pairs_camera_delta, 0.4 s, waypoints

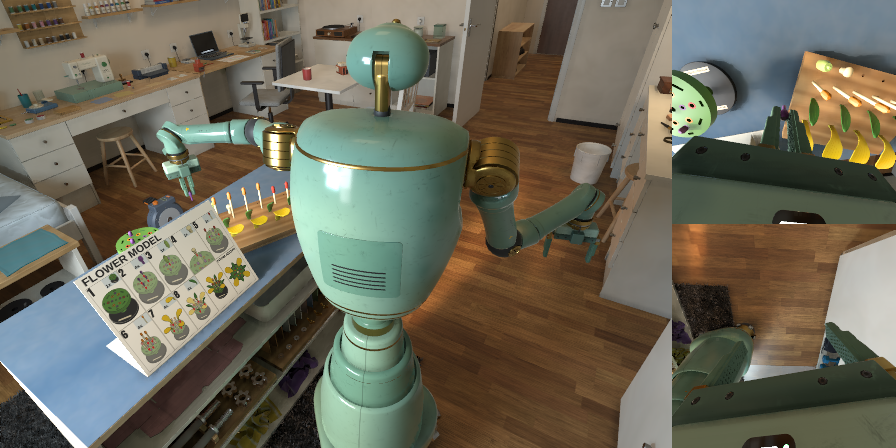R 730 99 1253, 6 82 57, 95 12 -28, 110. L -516 -115 1393, 6 82 57, 84 -35 41, 11. Base. Camera 876, -5 -82 -57

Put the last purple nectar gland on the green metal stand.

R: position x=+0 y=+0 z=+0 | L: position x=-104 y=+77 z=-103 rotation rx=-0.1 ry=+0.3 rz=+0.7 grip=-11 | base forward=+0 left=+0 turn_left=+0.0
